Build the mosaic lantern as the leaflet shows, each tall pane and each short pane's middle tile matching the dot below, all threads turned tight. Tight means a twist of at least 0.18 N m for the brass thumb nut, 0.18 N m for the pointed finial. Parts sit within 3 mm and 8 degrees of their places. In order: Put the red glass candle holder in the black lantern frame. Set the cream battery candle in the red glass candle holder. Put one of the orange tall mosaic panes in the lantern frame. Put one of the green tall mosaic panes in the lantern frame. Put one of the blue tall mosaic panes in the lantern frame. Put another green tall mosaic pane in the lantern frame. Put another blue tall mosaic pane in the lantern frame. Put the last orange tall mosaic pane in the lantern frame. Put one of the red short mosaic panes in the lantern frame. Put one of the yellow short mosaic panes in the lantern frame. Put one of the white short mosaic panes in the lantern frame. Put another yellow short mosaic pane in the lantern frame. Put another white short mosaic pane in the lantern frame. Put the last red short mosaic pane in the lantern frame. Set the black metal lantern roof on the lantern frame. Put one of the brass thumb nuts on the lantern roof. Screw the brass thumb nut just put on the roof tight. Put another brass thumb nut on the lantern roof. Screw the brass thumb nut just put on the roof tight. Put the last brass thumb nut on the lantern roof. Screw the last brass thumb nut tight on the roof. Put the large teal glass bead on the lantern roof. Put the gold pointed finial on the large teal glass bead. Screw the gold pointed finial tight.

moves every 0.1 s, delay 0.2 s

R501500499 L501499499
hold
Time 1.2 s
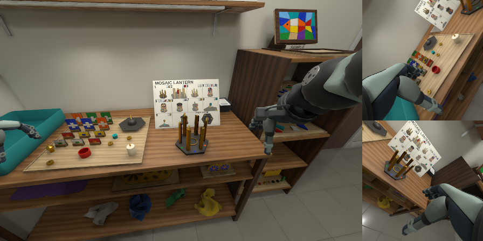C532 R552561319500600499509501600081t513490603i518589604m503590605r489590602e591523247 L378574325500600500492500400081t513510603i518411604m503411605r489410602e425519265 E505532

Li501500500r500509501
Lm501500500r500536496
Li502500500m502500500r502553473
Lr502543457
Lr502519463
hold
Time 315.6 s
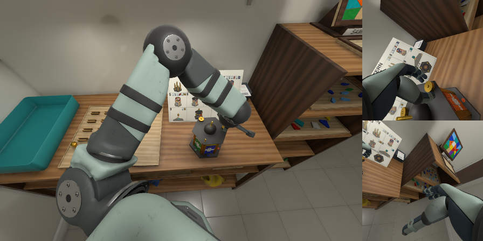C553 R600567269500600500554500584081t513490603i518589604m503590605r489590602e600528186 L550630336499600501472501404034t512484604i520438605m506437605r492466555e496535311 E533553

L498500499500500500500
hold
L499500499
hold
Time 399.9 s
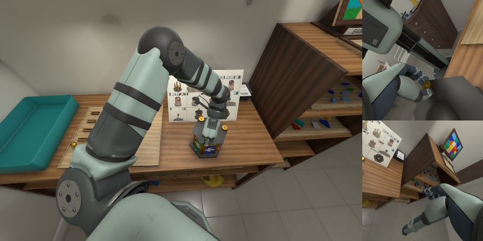C553 R599567269500600500554500584081t513490603i518589604m503590605r489590602e600527185 L525631320500600499546501589018t513477604i520446605m504447605r492464548e494535311 E533553

L497499498501513500500
hold
Lt500484495i498506498m501503499r500499499
hold
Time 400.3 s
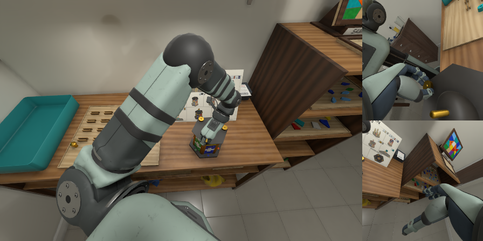C553 R599567269500600500554500584081t513490603i518589604m503590605r489590602e600527185 L525631320500600499567500574018t514477605i520446605m504447604r492464548e501534304 E533553

Lt500491498i499504499m500502499
Lt500499500i501500500m499500500r500501501
L497498499t500501500
L498497499i501499500m500499500
L498497499500493500500t500499500i500498500m500499500
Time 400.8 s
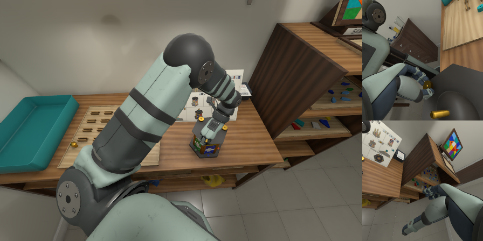C553 R599567269500600500554500584081t513490603i518589604m503590605r489590602e600527185 L525631320500600499567501574020t514479605i520446605m504447605r492464547e501534304 E533553

L498496499500481500500t500499500m500498500
L498496500500468500500t500503499i500495500m500495500
L498496500500456500500t500505499i500494500m501493500r500501503
L498496500500449500500t499504499i500495500m501494500r500501505e448501530
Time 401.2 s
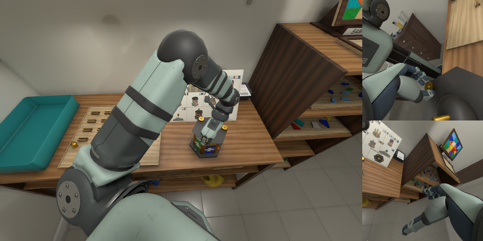C553 R599567269500600500554500584081t513490603i518589604m503590605r489590602e600527186 L525629320500600499551501586024t514481605i520444605m504445605r492465548e493534312 E533553

L498497499500448500500t499502500e447500523
L499498499500448500500t499500500r500501504
L500499499500448500500r500501503
L500499499500448500500i499499500
